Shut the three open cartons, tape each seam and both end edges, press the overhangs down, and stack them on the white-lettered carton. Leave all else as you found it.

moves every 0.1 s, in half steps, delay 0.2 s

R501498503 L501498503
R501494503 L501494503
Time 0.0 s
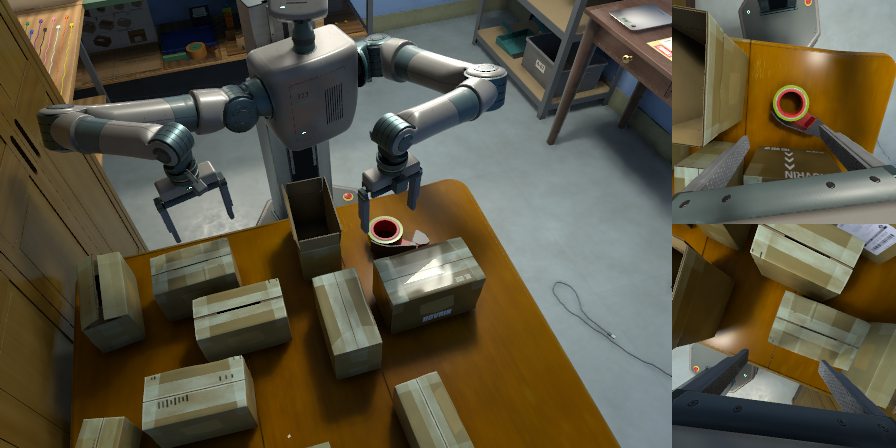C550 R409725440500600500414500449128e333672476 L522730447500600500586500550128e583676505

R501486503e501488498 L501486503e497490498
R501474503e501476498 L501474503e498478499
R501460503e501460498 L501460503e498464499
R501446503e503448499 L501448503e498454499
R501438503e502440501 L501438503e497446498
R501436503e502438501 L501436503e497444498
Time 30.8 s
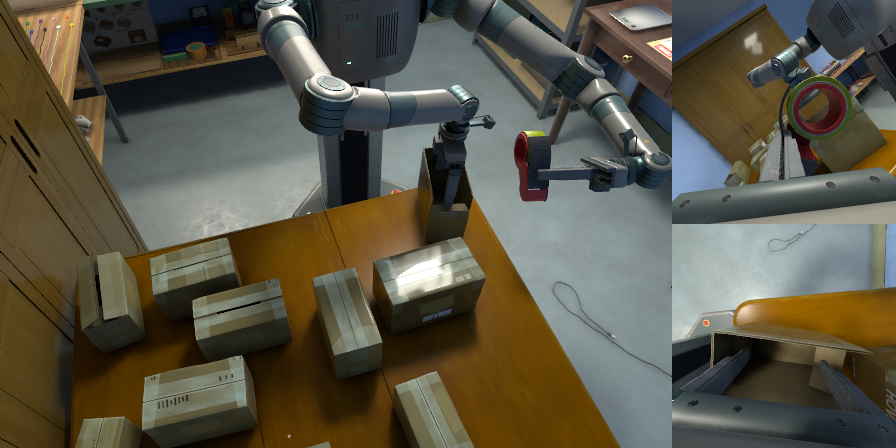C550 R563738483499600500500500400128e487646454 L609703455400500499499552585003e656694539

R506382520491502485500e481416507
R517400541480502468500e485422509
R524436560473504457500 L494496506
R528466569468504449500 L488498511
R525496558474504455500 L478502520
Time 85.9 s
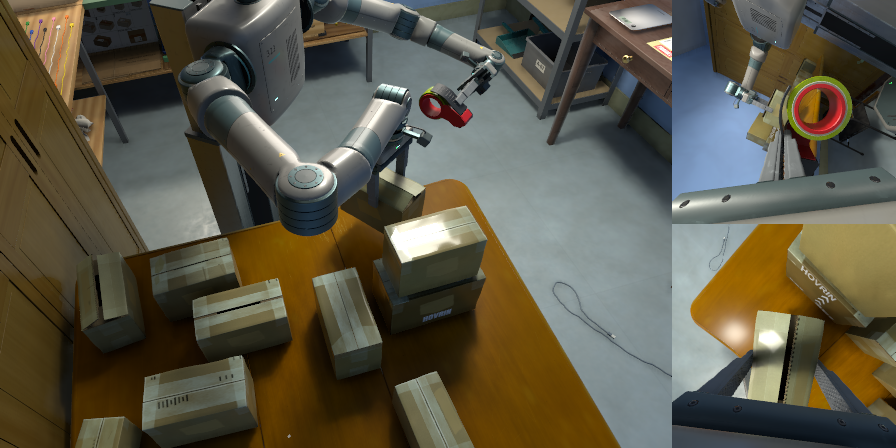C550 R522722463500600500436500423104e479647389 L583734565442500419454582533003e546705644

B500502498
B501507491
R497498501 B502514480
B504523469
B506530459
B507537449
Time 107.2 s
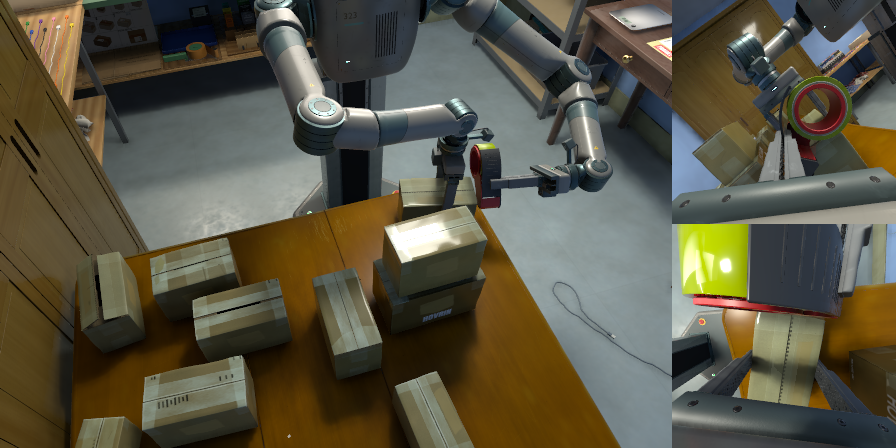C550 R562745477499600500500500400104e483659454 L588724466400501493495552585003e657707554

L513496475e490496468
L533492488
L558484498500502500500
R499498502499502497500 L572474502500504500500
R499498502499512497500 L562462506500508500500
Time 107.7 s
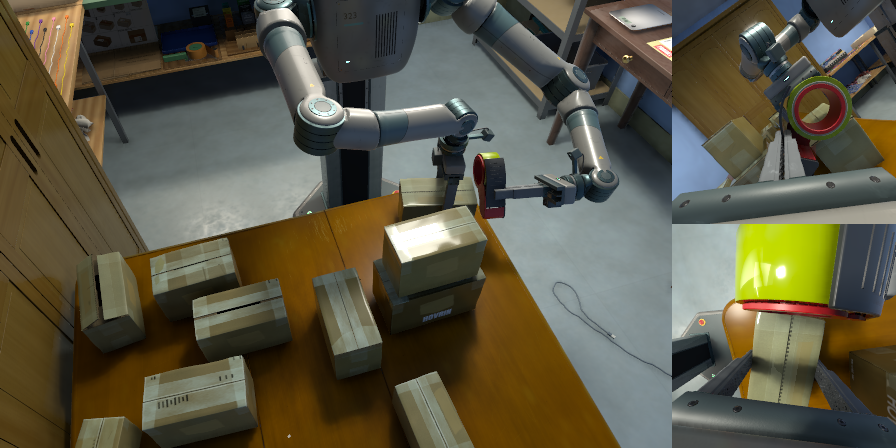C550 R562745477500600500500500400104e483660454 L591724460400500493494552585003e655706548

R497498501500526500500 L541456509500510500500
R496500502500552500500 L520460522500510500500
R496498502500578500500 L506470532
R496498502498604499500 L500484538502504501500
R498498503500624500500 L497492536
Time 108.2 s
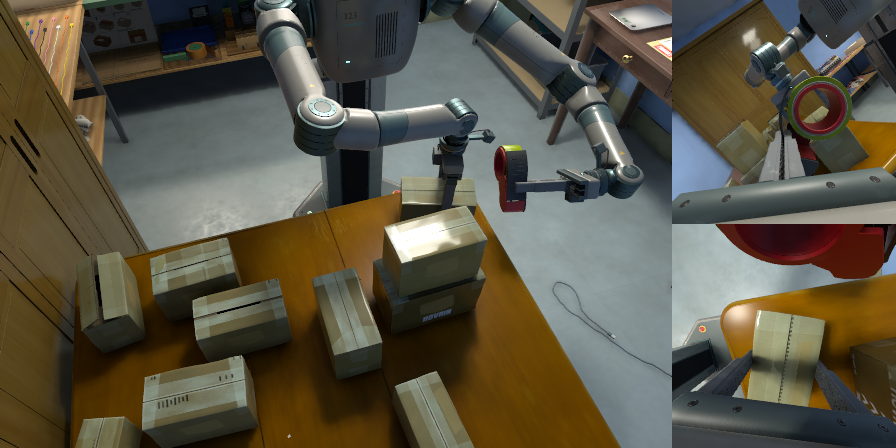C550 R562745477500600500477500403104e482660454 L601717462400500499499553585003e657702547

R499498502500634500500 L497496524
R499500502501638498500e502508501 L497496512
R497498501500640500500
R497498501500640500500 L498496503
R497498501500640500500
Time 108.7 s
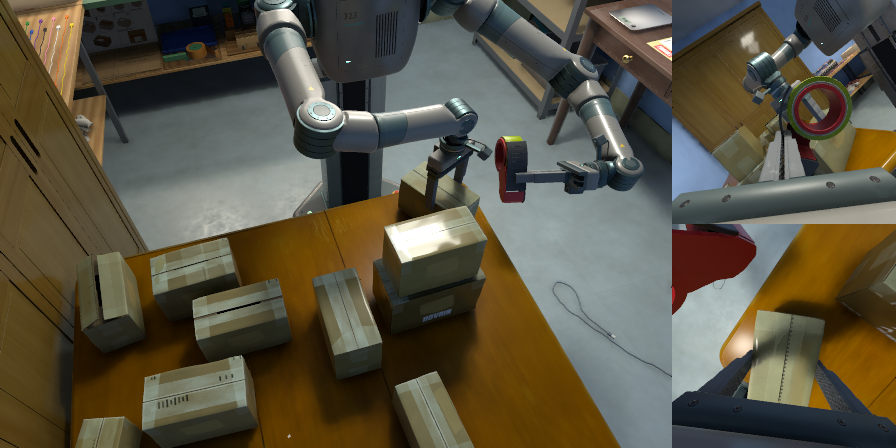C550 R563745478500600500414500449104e482662454 L601716466400500499499552585003e659702550

R497498501500640500500
R497498501500640500500
R498498503500640500500
R498498503500640500500
R498498503500638500500
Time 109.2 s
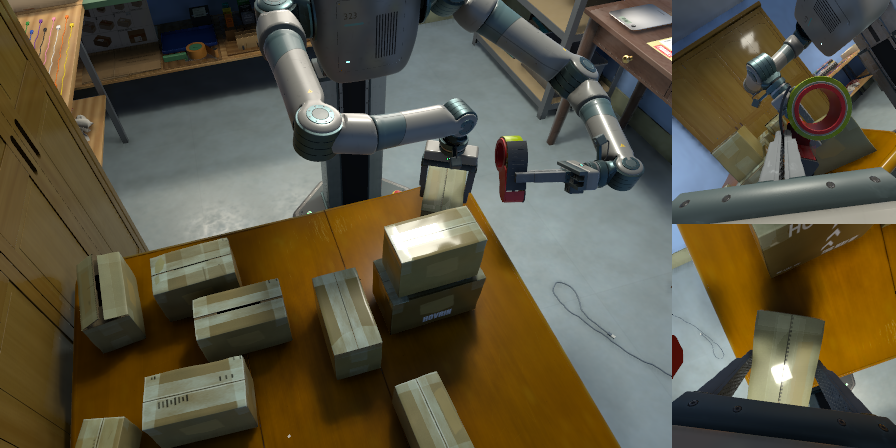C550 R562745477500600500410500543104e481665454 L602716466400500499499552585003e659702551

R497498501500630500500
R497498501500616500500
R497498501500588500500
R499498502500562500500
R498498503500534500500
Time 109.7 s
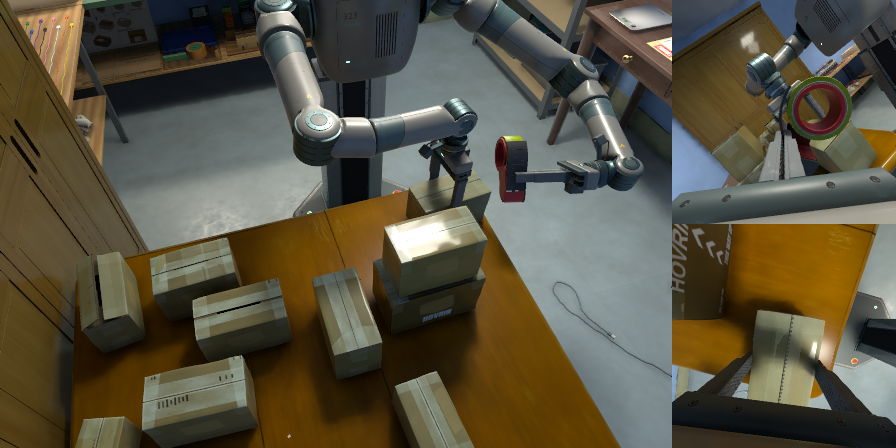C550 R562745477500600500479500598104e481668455 L602716466400500499499552585003e659702551

hold
hold
hold
R497498501
hold
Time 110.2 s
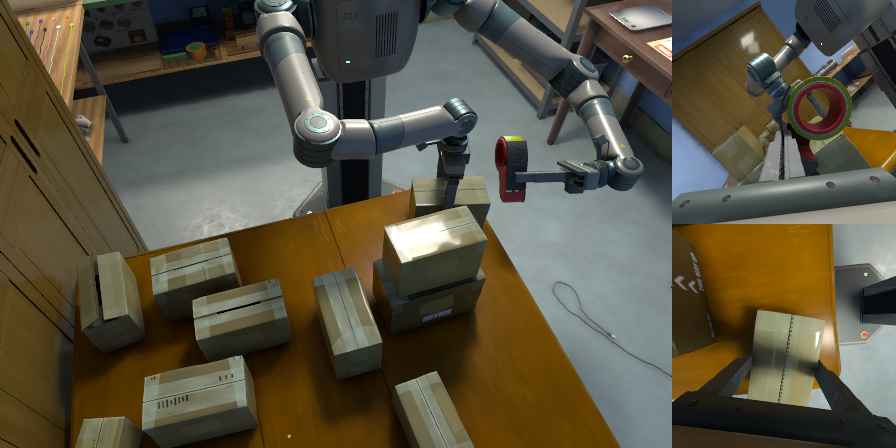C550 R562745478500600500499500600104e481669455 L602716466400500499499552585003e659702551

L490496501
L476498501
L454498502
L433498501e494508499
L431502502
L445512501
L467520503
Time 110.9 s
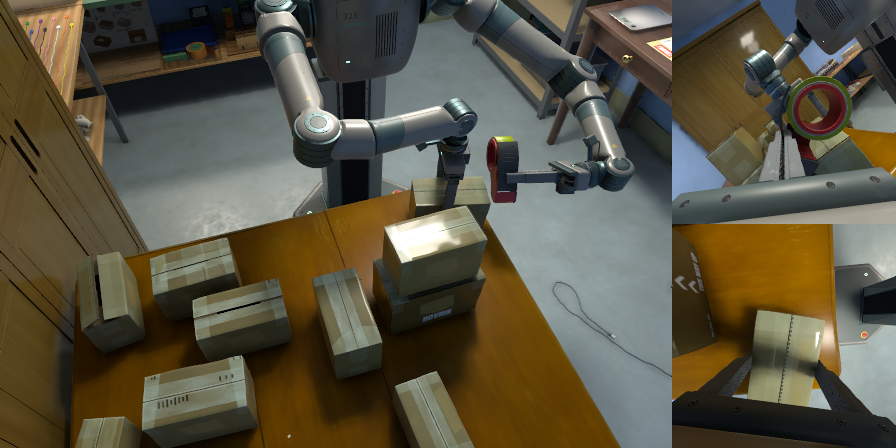C550 R562745478500600500499500600104e481669455 L593716466400500499500552585003e658703551

L485520502
L493514503
L496506502
L495506511
L495506523
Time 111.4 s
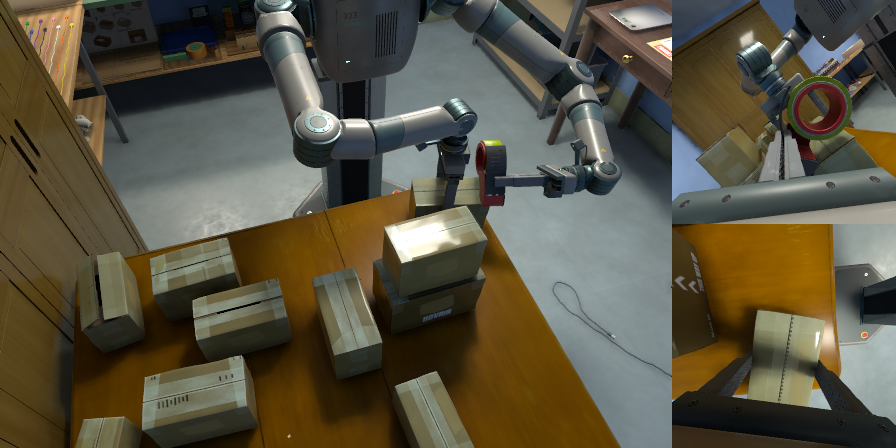C550 R562745478500600500499500600104e481669455 L589719466400499499499552585003e657705551

L496506537
L495504553
L496506566
L495506572
L496506575
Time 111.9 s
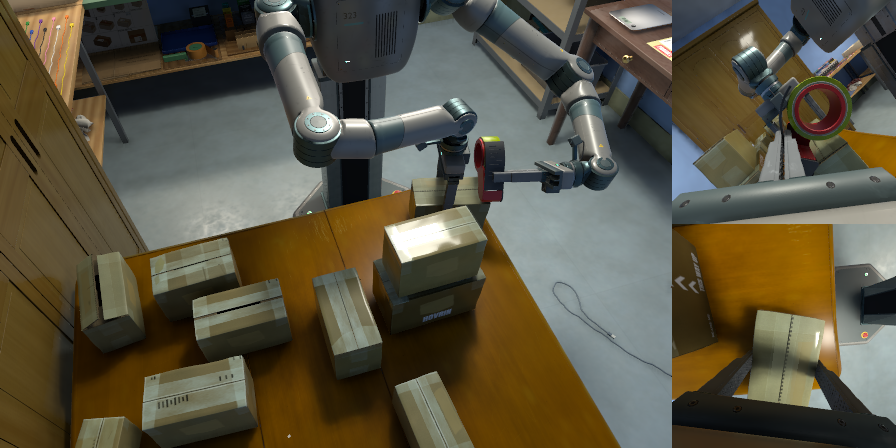C550 R562745478500600500499500600104e481669455 L589719474400499499498553585003e660705558

L496506575
L495506572e523478554
L495506568
L496506556
L498506541
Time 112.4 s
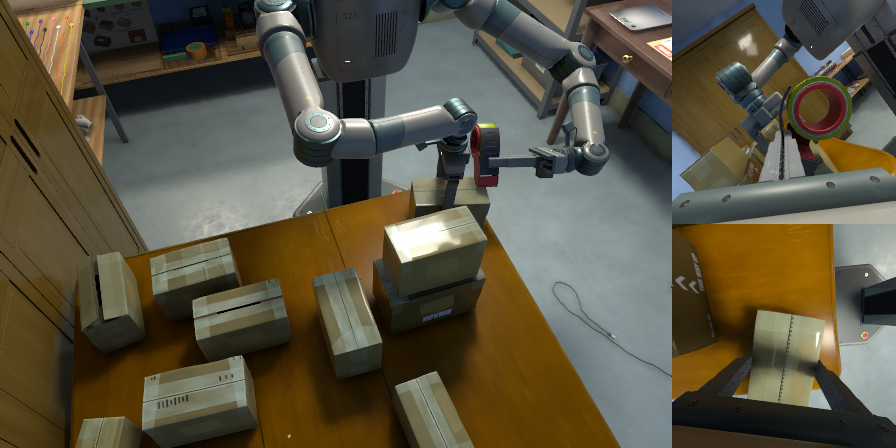C550 R562745478500600500499500600104e481669455 L589719488400499499498553585003e664701570

L499500525
L500490514
L514486508
L536484503502500497500
L549490497501496498500
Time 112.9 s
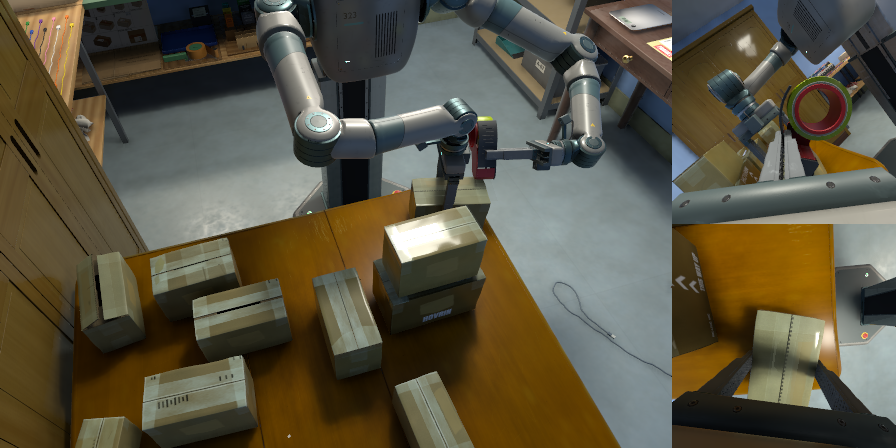C550 R562745478500600500499500600104e481669455 L589719491400500499499552585003e666699575

L545502488500492500500
L530516486500490500500
L514530485500490500500
L502532489500492500500
L494526494
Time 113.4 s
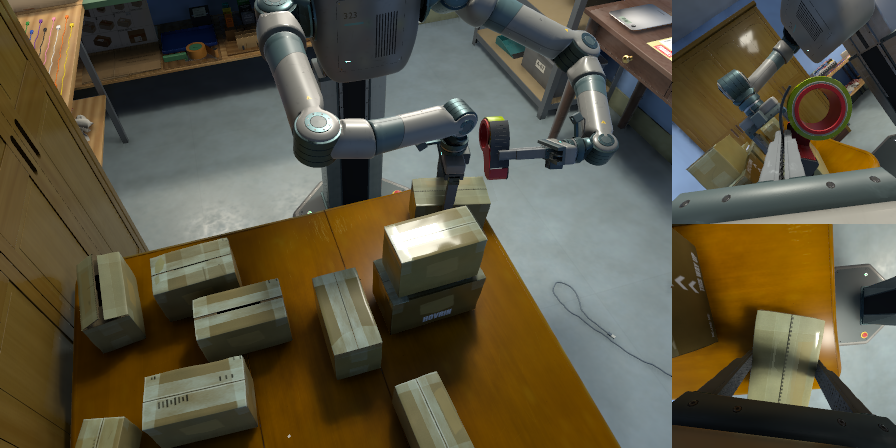C550 R563745478500600500499500600104e481669455 L597720489400500495496552585003e667698576

L488514497
L481504500
L478498501
hold
hold
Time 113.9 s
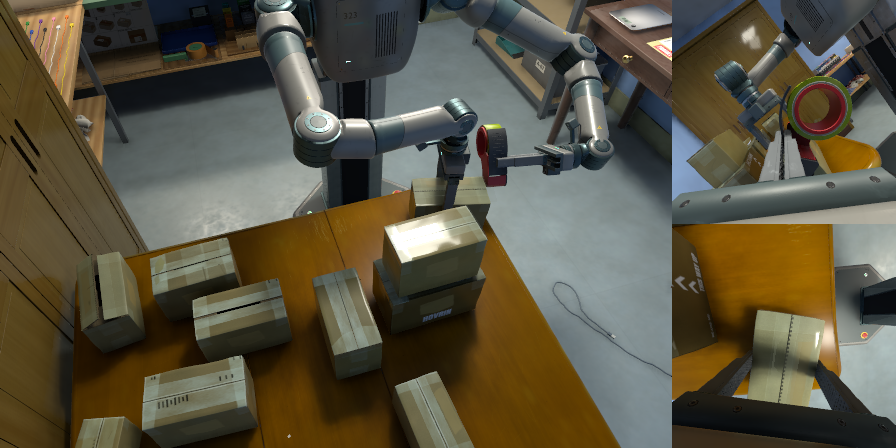C550 R562745477500600500499500600104e481669455 L596724488400501493494552585003e666700576

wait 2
L493496500
L496496500
L496496495
L497496486
L496496472
L496496457
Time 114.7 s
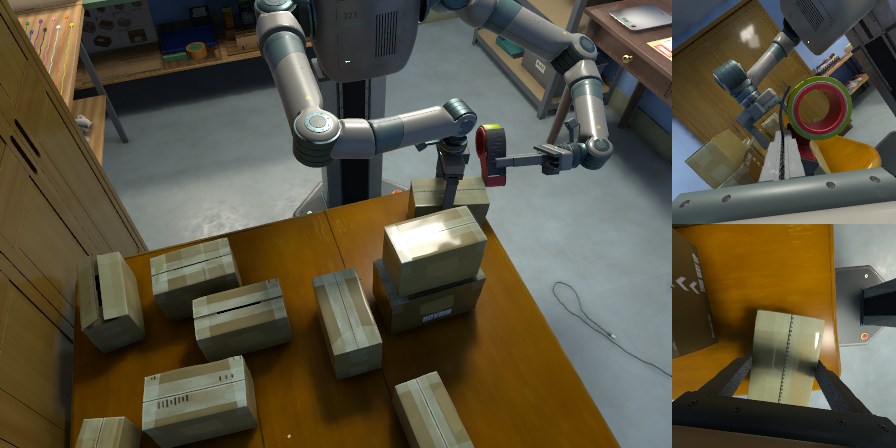C550 R562745477500600500499500600104e481669455 L596724488400501493495552585003e666700575

L495496447
L494496442e480518441
L493496439e479516440
L493496439e476514436
L493496439e475514435
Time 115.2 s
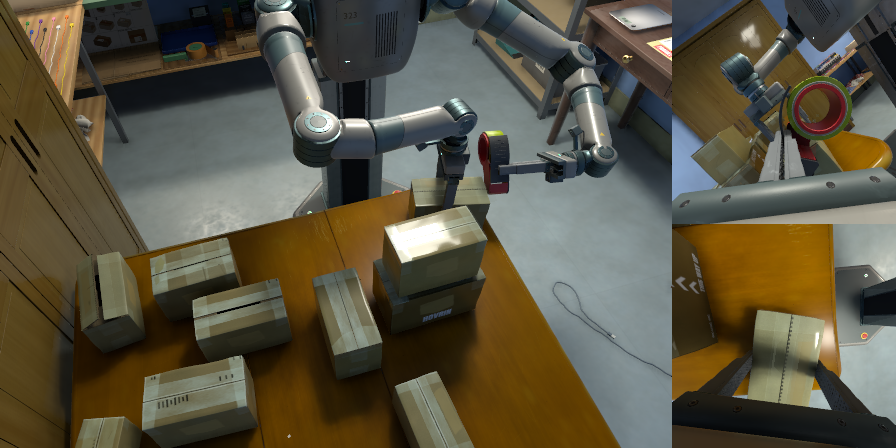C550 R562745477499600500499500600104e481669455 L596724478400501493495552585003e663703565

L494496437
L493496439
L493494439
L494494449
L497494460
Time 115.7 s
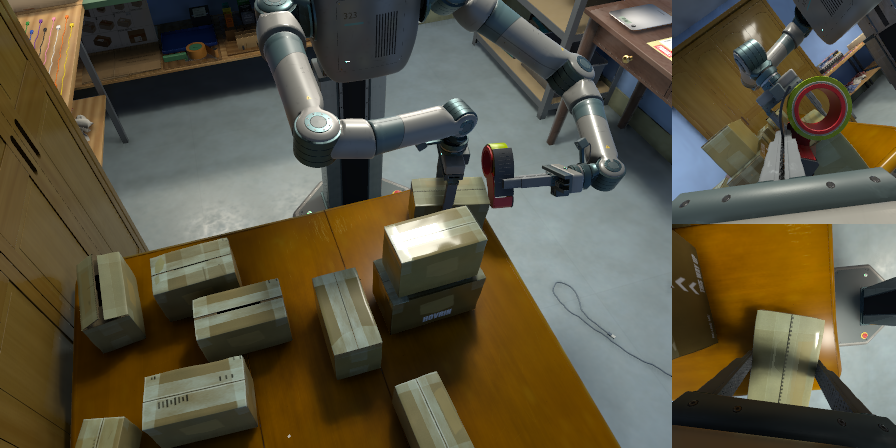C550 R562745477499600500500500600104e481669455 L596724466400501493495552585003e658705553

L506496475
L517496487
L528496496
L532496501
L525496501
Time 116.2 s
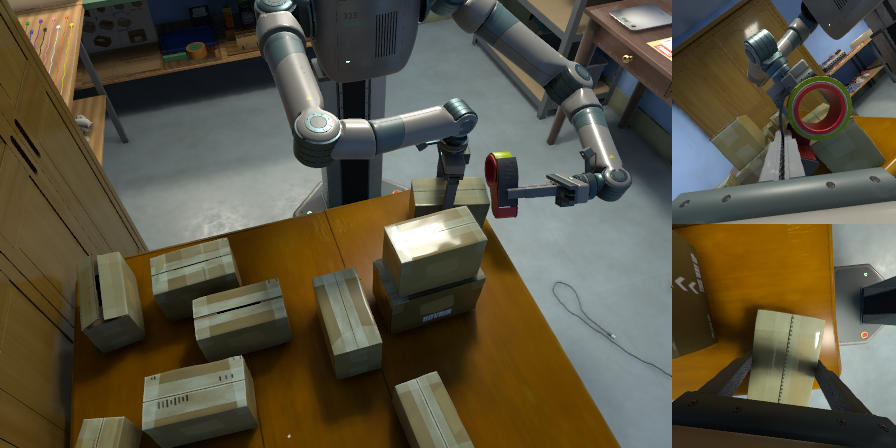C550 R562745478500600500499500600104e481669455 L598724460400500493494552585003e655705548

hold
hold
hold
hold
R499492502 L500490500
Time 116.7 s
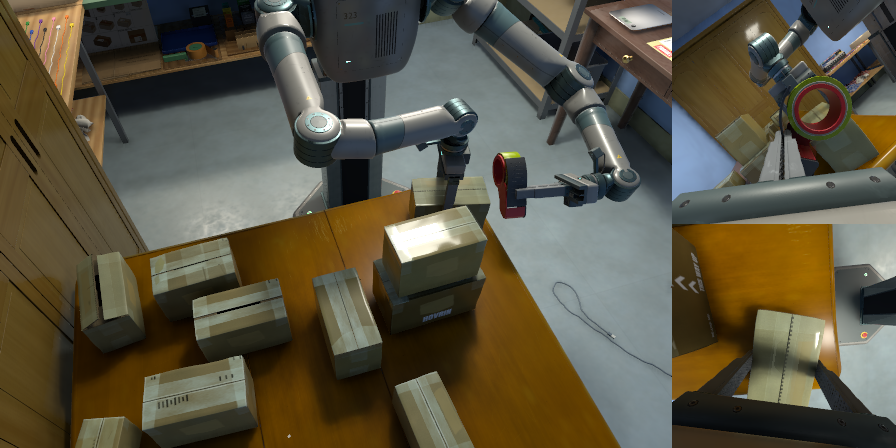C550 R562745478500600500499500600104e481669455 L602724459400500493494552585003e655705547

R499482502 L503482499502502501500
R497460501 L508468495
R497440501 L513456491500504500500
R494414494 L517442487500506500500
R493396489500498500500 L521432485500508500500
R489380476498496499500 L521430485
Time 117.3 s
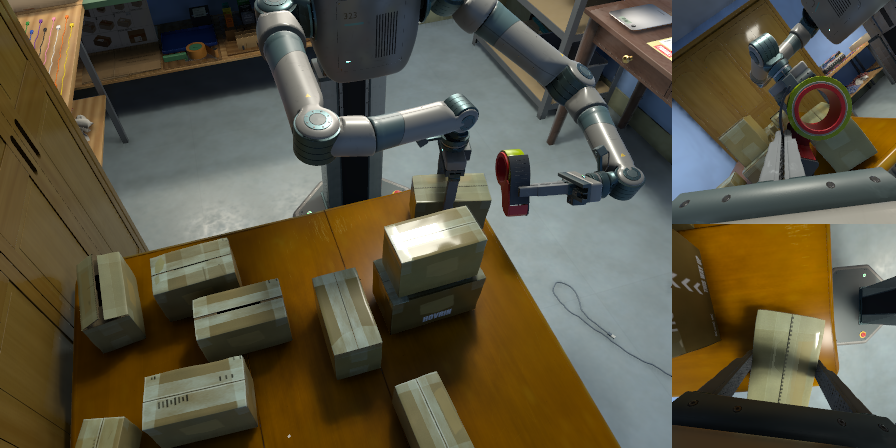C550 R562739477500600500499500600104e481664454 L604719458400500494495552585003e656702544

R485372467500494500500 L520436487500506500500
R481370455500492500500 L515450491
R478370444500492500500 L509464494500504500500
R474374436500490500500 L504478498
R474374432500490500500
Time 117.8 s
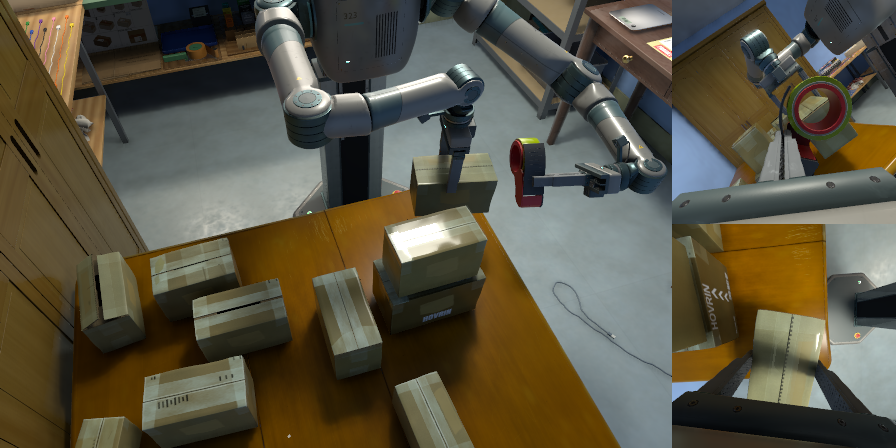C550 R560712470500600500495500600104e476649453 L608707455400500499499552585003e656697539

R472374431500488500500
R472374431500488500500
R473376429500488500500e481414512
R473380426498488499500e482414514 L496496502
R471390423497488501500e487418518
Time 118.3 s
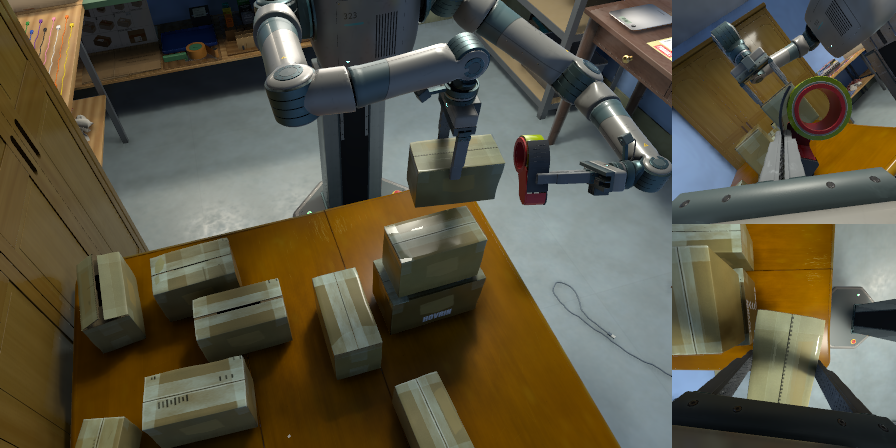C550 R555690457500600501488500599104e471634453 L609706455400500499500552585003e656696538

R468404416498490499500e488424519
R465426405500490500500e490444515
R461448393500490500500e496466510
R458470382498488499500
R456490378498488499500
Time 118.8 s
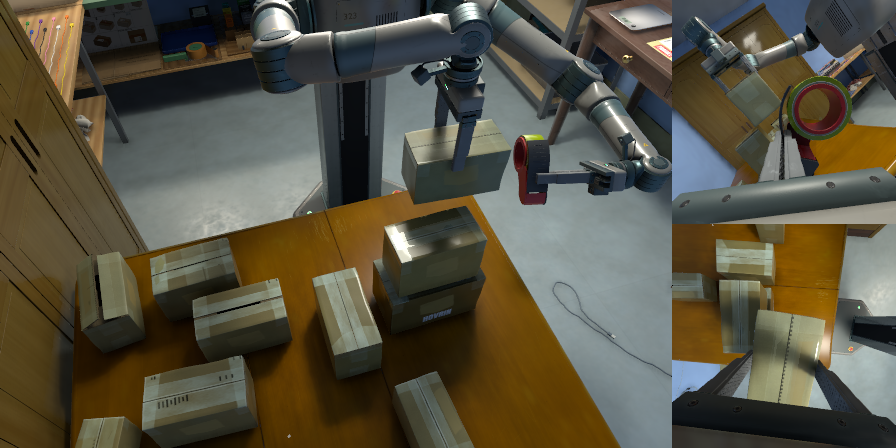C550 R550670440500600501480499598104e467619456 L609706455400500499500552585003e656696538

R457504384497490501500
R461514396497492501500
R468516419497494501500
R474518439497494501500
R483516463
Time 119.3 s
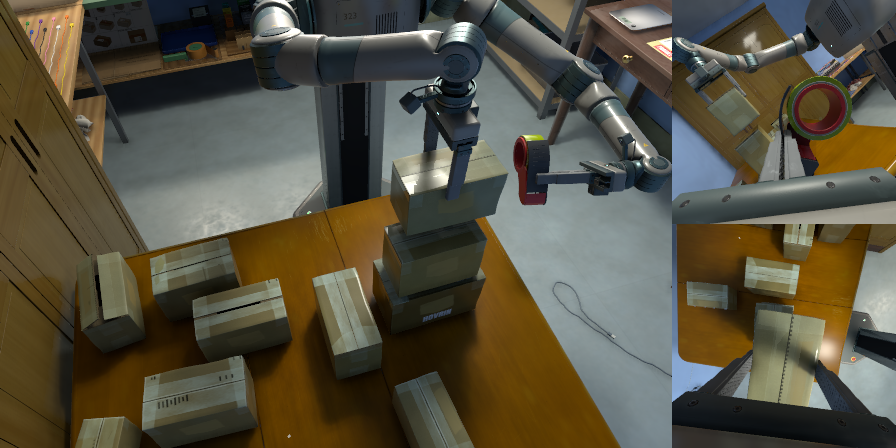C550 R541669415500600501473499596104e468621456 L609706455400500499500552585003e656696538

R491514480
hold
hold
R496500502
hold
